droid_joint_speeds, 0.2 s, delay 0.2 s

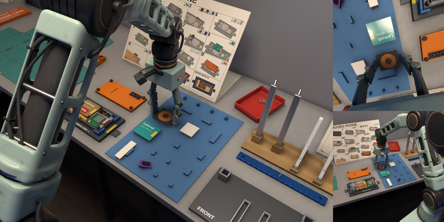R joints 14 34 11 96 -8 51 17, 548 -52 30, 0 0 -100, 29 96 0, 72. Torso joints 346. Base. Camera -87 -291 671, 68 25 -68, 36 -93 1

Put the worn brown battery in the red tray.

[-0.15, -0.20, 0.05, -0.10, 0.08, 0.42, 0.14, 0.48, -0.001, 0.000, 0.000, 0.00]
